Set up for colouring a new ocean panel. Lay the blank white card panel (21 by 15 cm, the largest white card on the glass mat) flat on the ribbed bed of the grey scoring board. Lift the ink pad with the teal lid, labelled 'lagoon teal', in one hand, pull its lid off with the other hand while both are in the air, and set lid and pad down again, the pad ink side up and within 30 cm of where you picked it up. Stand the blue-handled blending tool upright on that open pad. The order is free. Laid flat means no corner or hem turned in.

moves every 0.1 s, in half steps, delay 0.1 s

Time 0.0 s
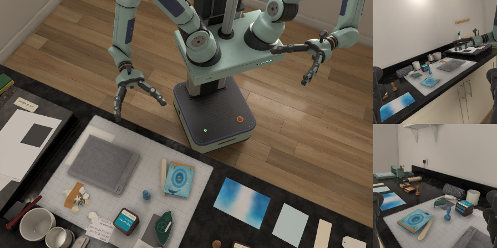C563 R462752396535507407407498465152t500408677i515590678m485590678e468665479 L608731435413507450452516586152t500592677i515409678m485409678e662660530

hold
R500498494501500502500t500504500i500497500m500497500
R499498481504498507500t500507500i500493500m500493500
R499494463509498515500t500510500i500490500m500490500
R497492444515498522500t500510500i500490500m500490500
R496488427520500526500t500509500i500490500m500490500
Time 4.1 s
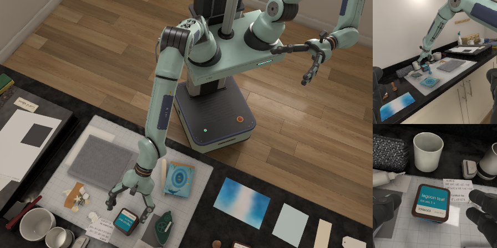C563 R453783305465571439409489540103t500436677i515562678m485562678e497689421 L608731435413507450452516586152t500592677i515409678m485409678e662660530

R500500500
hold
hold
hold
R499508496t500504500i500497500m500497500
R496518491t500506500i500495500m500495500
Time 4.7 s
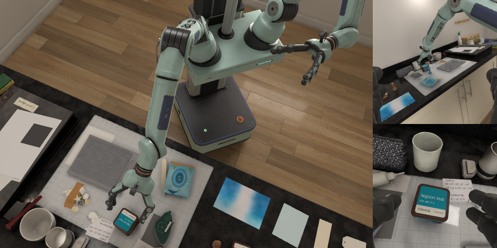C563 R453783305465571439409489540103t500436677i515562678m485562678e497689421 L608731435413507450452516586152t500592677i515409678m485409678e662660530

R492532484i500495500m500495500
R489542479i500495500m500495500
R489544479
R490538483t500501500
R494526490t500502500
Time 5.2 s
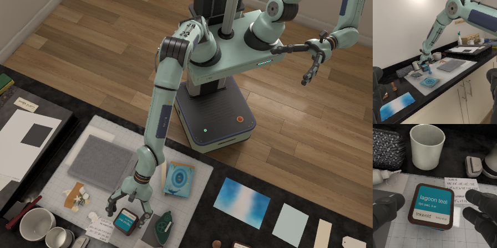C563 R451792300465571439409489540091t500442677i515556678m485556678e496696416 L608731435413507450452516586152t500592677i515409678m485409678e662660530

R497514495i500496500m500496500
R499506498t500512499i500489499m500489499
Rt500501500i500501500m500501500
Ri500503500m500503500
hold
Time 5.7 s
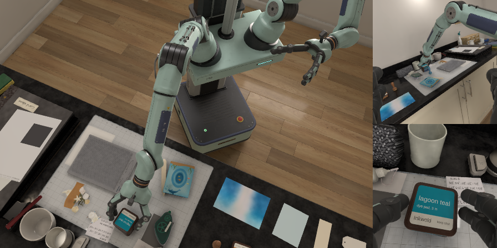C563 R450796299465571439409489540077t500449676i515549678m485549678e496700413 L608731435413507450452516586152t500592677i515409678m485409678e662660530

Ri500502500m500502500
Rt500504500i500496500m500496500 Lt500497500i500503500m500503500
Rt500505500i500495500m500495500 Lt500493500i500507500m500507500
Rt500505500i500495500m500495500 Lt500491500i500509500m500509500
Rt500505500i500495500m500495500 Lt500490500i500510500m500510500
Rt500505500i500495500m500495500 Lt500490500i500510500m500510500
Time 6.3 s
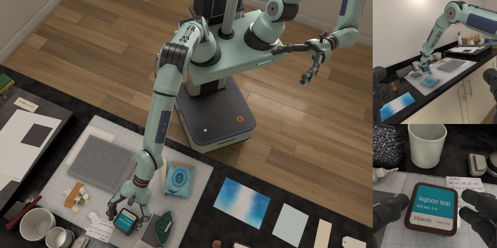C563 R450796299465571439409489540078t500449677i515550678m485550678e496700413 L608731435413507450452516586146t500585677i515417678m485417678e662660530

Rt500505500i500495500m500495500 Lt500492500i500510500m500510500
Rt500500499i500495500m500500501 Lt500494500i500510500m500510500
Rt500499500i500495500 Lt500494500i500511500m500511500
Ri500495500 Lt500494500i500510500m500510500
Ri500495500m500500499 Lt500493500i500504500m500504500
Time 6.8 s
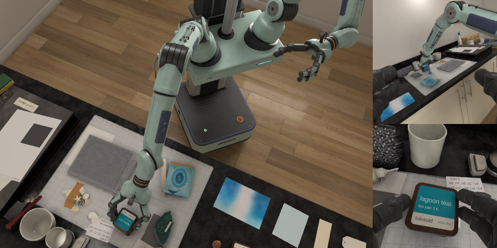C563 R450796299465571439409489540071t500451676i515543678m485548679e496700413 L608731435413507450452516586117t500572677i515433678m485433678e662660530

Ri500495500 Lt500493500i500503500m500503500
Ri500495500 Lt500501500i500502500m500502500
Ri500495500 Lt500490501i500513500m500513500
Ri500495500 Lt500500499i500501500m500501500
Ri500495500 Lt500497499
